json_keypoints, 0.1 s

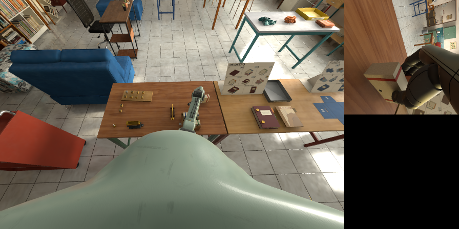R 747 -271 92, 11 -58 -81, 98 19 0, 30, tips 20 31 148, 31 80 150, 8 80 150, -13 52 68. Base. Camera 96 0 931, 49 0 -87, 0 -100 0
{"arm": {"points": [734.1, -201.5, 189.2, 722.7, -275.3, 92.0, 771.6, -265.8, 91.8], "thumb": [19.7, 31.1, 148.4], "index": [30.7, 79.8, 150.0], "middle": [8.4, 80.0, 149.6], "ring": [-13.4, 51.8, 67.8]}, "base": [0.0, 0.0, 0.000]}

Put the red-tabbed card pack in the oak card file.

{"arm": {"points": [725.6, -204.9, 190.0, 723.5, -277.3, 92.8, 757.5, -269.8, 92.7], "thumb": [21.7, 55.1, 141.4], "index": [29.7, 67.8, 147.0], "middle": [7.7, 68.2, 145.4], "ring": [-13.3, 51.8, 67.9]}}
